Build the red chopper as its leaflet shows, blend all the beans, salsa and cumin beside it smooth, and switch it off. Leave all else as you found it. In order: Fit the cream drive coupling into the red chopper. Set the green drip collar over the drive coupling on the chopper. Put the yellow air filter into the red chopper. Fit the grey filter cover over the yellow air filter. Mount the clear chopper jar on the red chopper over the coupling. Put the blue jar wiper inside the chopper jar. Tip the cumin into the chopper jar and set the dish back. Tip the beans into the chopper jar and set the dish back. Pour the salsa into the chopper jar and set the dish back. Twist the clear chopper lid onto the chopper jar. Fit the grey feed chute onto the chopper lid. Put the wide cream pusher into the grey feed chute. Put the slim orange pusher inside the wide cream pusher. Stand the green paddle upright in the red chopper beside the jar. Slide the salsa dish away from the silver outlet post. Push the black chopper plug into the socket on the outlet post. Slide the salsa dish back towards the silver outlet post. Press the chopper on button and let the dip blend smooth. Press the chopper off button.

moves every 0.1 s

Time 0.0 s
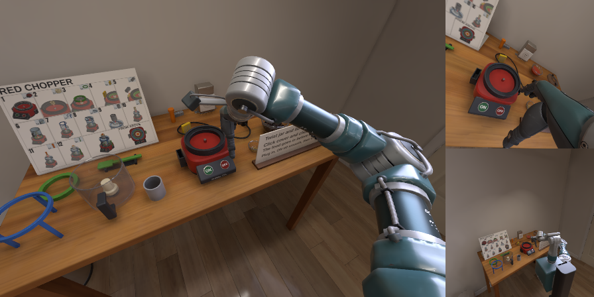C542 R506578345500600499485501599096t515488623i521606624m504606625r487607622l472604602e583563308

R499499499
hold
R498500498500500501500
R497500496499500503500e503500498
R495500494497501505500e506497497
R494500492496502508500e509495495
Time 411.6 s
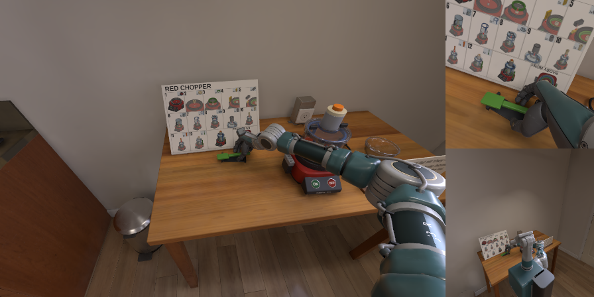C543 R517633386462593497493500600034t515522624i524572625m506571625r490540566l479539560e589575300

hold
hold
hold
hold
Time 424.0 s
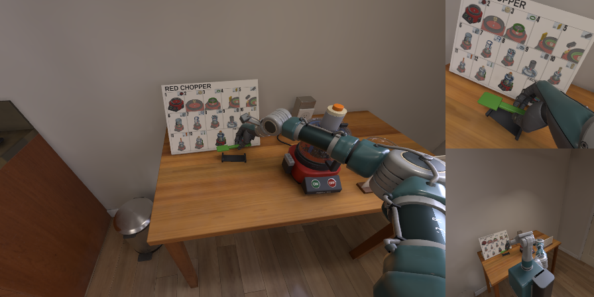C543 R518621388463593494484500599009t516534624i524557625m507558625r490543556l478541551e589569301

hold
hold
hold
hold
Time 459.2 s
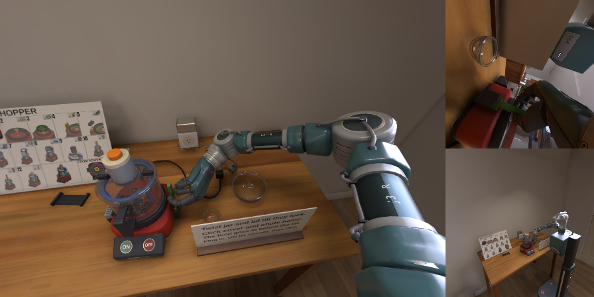C542 R463608320409539490511500401008t515534624i524557625m507557625r490543556l478541551e567554314

Rt500502500i500499500m500499500
Rt500499500i500501500m500501500
Rt500499500i500502500m500501500
Rt500499500i500502500m500502500
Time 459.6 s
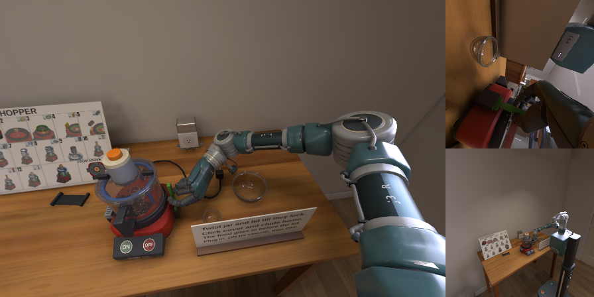C542 R463609320409540490511500401013t515531624i524559625m507559625r490543556l478541551e567554314

Rt500498500i500503500m500503500
Rt500492500i500508500m500510500r500498502l500499502
Rt500489500i500512500m500512500r500499504l500499503
Rt500492500r500498507l501497504
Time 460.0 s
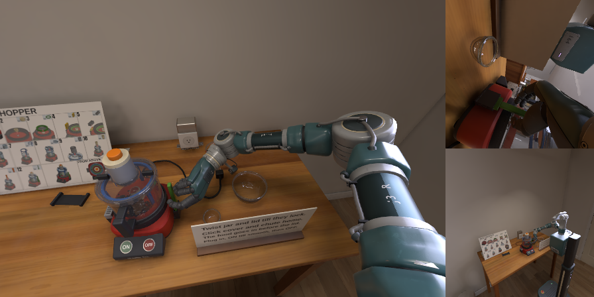C542 R463609320409540490511500401027t515525624i524566625m507567625r490542558l478541552e567554314

Rl501499505
Rr500500504
Rr500500502l500500503
Rr500500502
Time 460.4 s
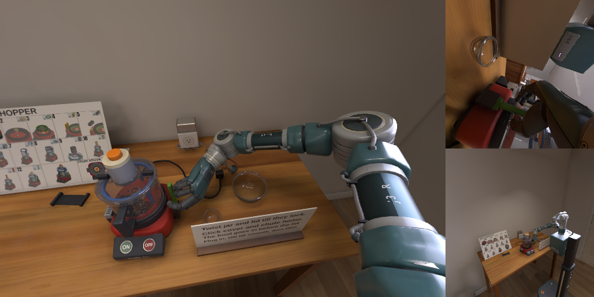C542 R463608320409540490511500401036t514521624i524572625m507572626r490541564l478539558e567554314

Rm499500500l500500502
hold
Rr500499501
hold
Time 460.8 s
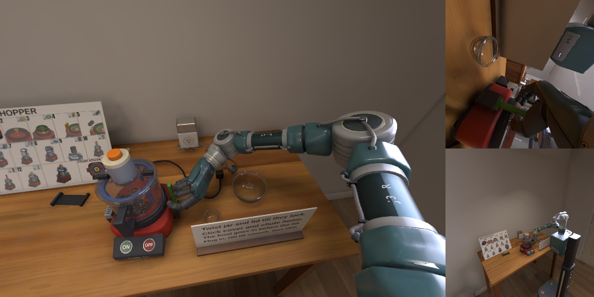C542 R463608320409540490511500401036t514521624i524572625m506572626r490541565l478539559e567554314

Rr500499501
hold
hold
hold
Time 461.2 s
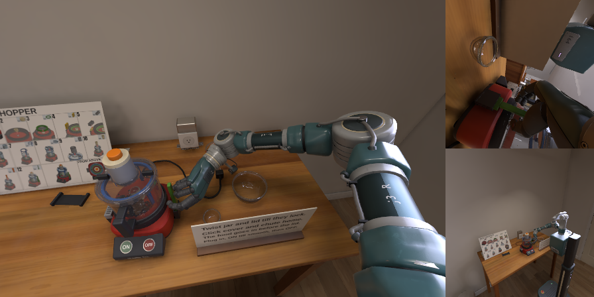C542 R463608320409540490511500401036t514521624i524572625m506572626r490540566l478539559e567554314

hold
hold
hold
hold
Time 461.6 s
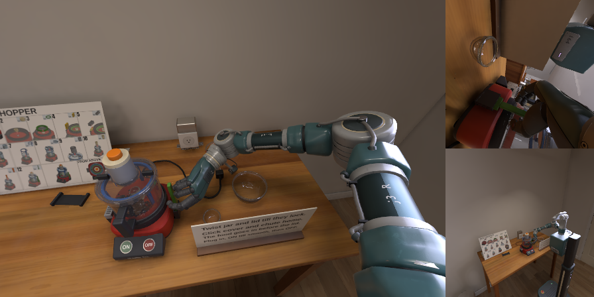C542 R463608320409540490511500401036t514521624i524572625m506572626r490540566l478539559e567554314

hold
hold
hold
hold
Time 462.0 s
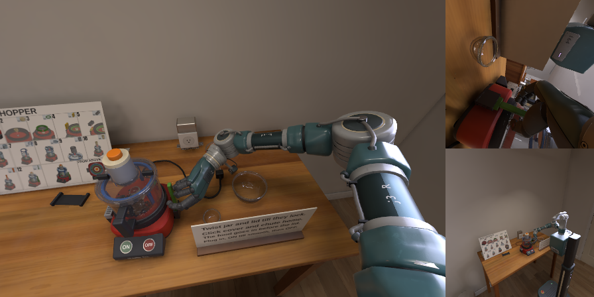C542 R463608320409540490511500401036t514521624i524572625m506572626r490540566l478539559e567554314

hold
hold
hold
hold
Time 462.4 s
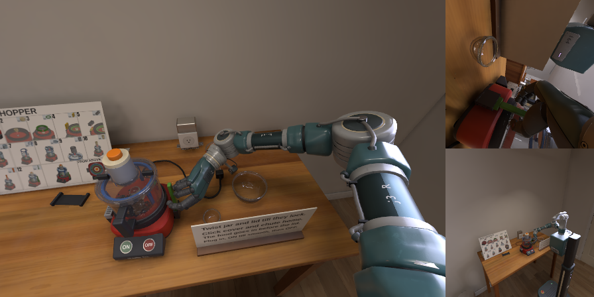C542 R463608320409540490511500401036t514521624i524572625m506572626r490540566l478539559e567554314

hold
hold
hold
hold
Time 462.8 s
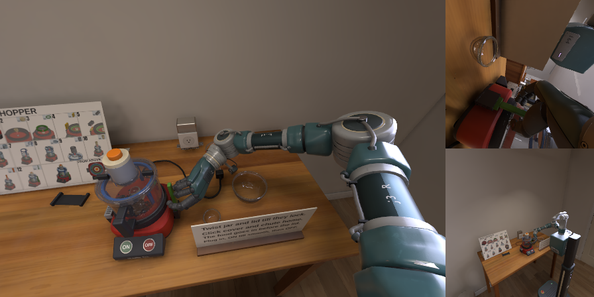C542 R463608320409540490511500401036t514521624i524572625m506572626r490540566l478539559e567554314

hold
hold
hold
hold
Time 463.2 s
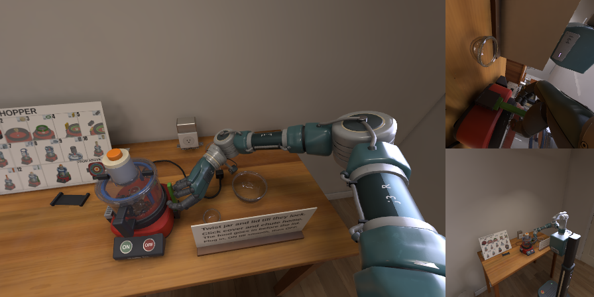C542 R463608320409540490511500401036t514521624i524572625m506572626r490540566l478539559e567554314

hold
hold
hold
hold
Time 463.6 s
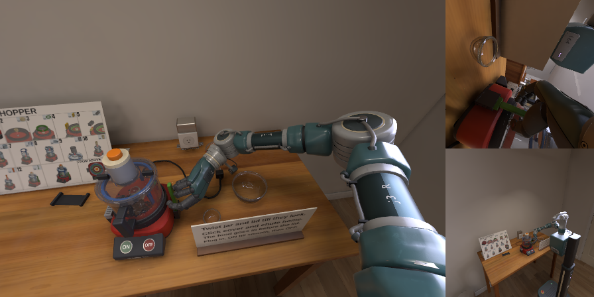C542 R463608320409540490511500401036t514521624i524572625m506572626r490540566l478539559e567554314

hold
hold
hold
hold
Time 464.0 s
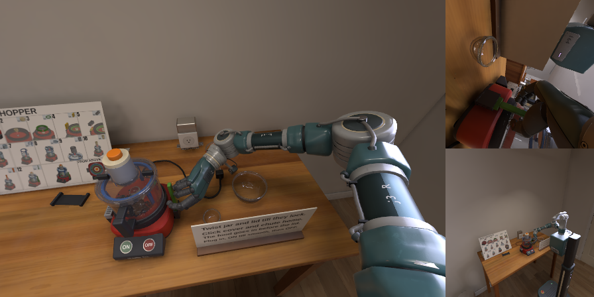C542 R463608320409540490511500401036t514521624i524572625m506572626r490540566l478539559e567554314

hold
hold
hold
hold
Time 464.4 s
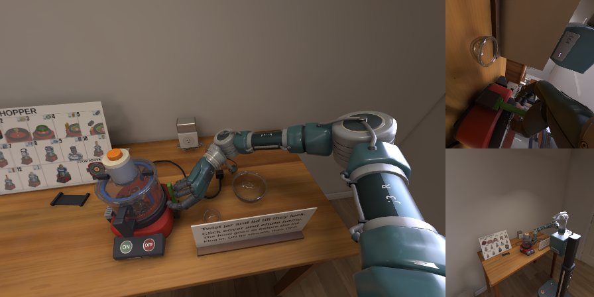C542 R463608320409540490511500401036t514521624i524572625m506572626r490540566l478539559e567554314

hold
hold
hold
hold
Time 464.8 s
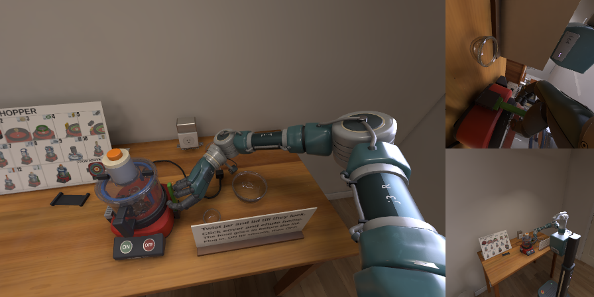C542 R463608320409540490511500401036t514521624i524572625m506572626r490540566l478539559e567554314

R502495499
R505490500
R511481501
R516476502500499499500
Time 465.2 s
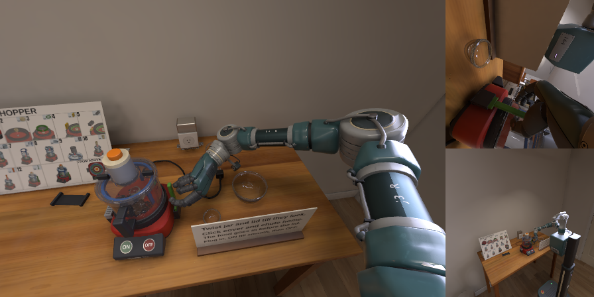C542 R466603320409540490511500401036t514521624i524572625m506572626r490540566l478539559e569552313

R519477508503495497500
R518483514506490494500
R515493522511482491500
R512500527515476487500e459480511
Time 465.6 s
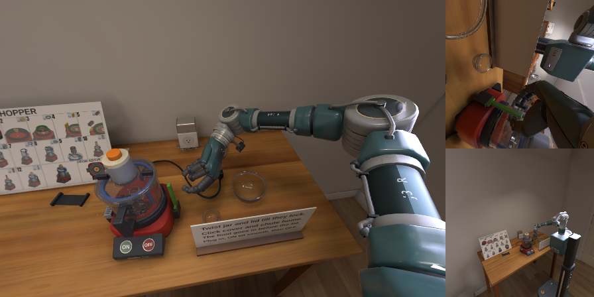C542 R474598327415549479528508404036t514521624i524572625m506572626r490540566l478539559e567545313

R511505530518472485500e448481512
R510505531518472485500e446483509
R511507530518472485500e447489507
R511507530518472485500
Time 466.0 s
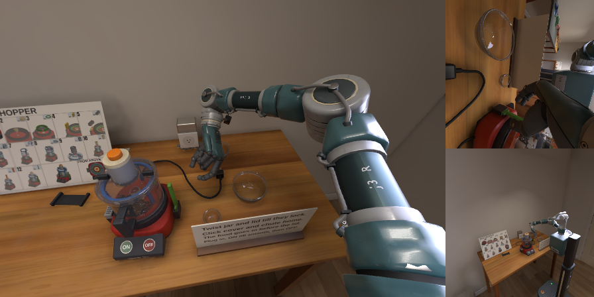C541 R480600342439571465565520427036t514521624i524572625m506572626r490540566l478539559e547537320

R511507530518472484500
R511507529518472484500
R510508529519472485500
R510508528519471485500
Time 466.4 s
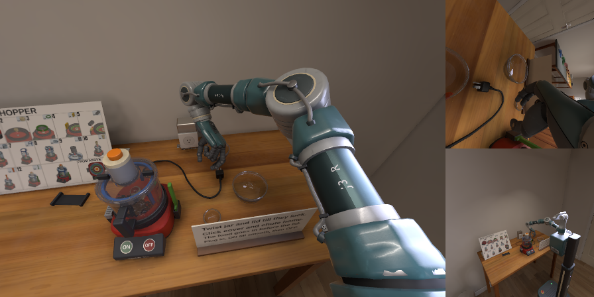C541 R486604354469589467591517462036t514521624i524572625m506572626r490540566l478539559e531535320

R511508528518471485500
R511508528518471485500
R511509528518472485500e488501498
R511509527518472485500e497504500
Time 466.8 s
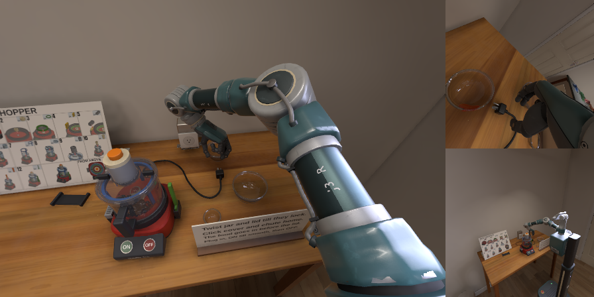C541 R492608366499599484600502502036t514521624i524572625m506572626r490540566l478539559e523533319

R510509524517474486500e502505501
R509508520515477488500e505507503
R506507514511483492500e507508503
R503505508507489495500e505506502
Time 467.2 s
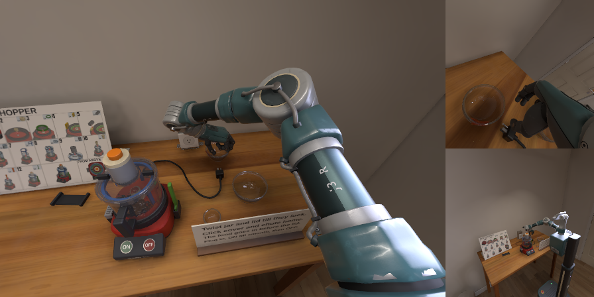C541 R496611375515599503594485529036t514521624i524572625m506572626r490540566l478539559e526535320

Re501504501
R499500500
hold
hold
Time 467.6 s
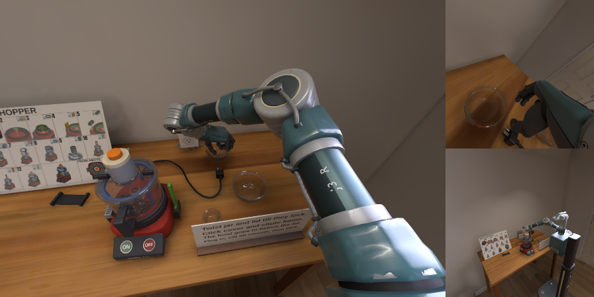C542 R497613374516599505594483531036t514521624i524572625m506572626r490540566l478539559e526537318

hold
B503503500
B512511500
B524522501
